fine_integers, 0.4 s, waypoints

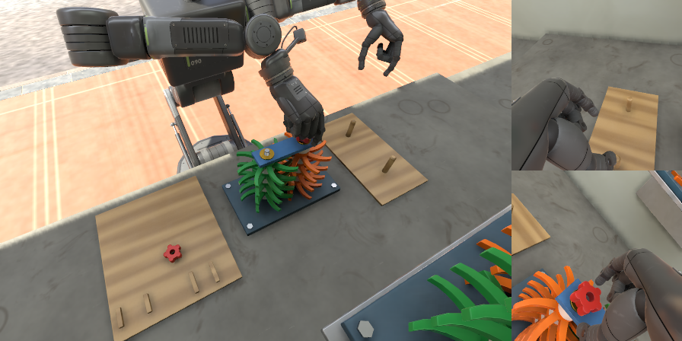R 578 61 202, 6 2 -100, 94 33 7, 35, tips 15 13 124, 15 83 126, 6 43 74, -10 41 65, -22 39 59. L 486 352 234, 29 -41 -87, -81 -58 0, 33, tips 15 -14 124, 15 -80 125, 7 -43 74, -10 -40 66, -21 -39 60. Base. Camera 905 -222 626, -54 26 -80, 46 89 -1
57842,6053,20188,17981,25274,817,3538,1482,1262,12425,1493,8260,12559,646,4341,7373,-1020,4058,6540,-2153,3881,5925,48595,35246,23402,25096,-12933,6734,3272,1457,-1376,12416,1460,-7975,12531,656,-4320,7411,-964,-3996,6611,-2139,-3947,5995,0,0,0

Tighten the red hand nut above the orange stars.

58657,6757,20388,16473,26795,15,3526,1436,1195,12427,1487,8133,12560,645,4342,7384,-1024,4063,6558,-2128,3894,5850,48627,35183,23317,25092,-12928,6738,3351,1468,-1429,12420,1462,-7993,12533,657,-4322,7422,-964,-3996,6623,-2119,-3949,6001,-25,28,11
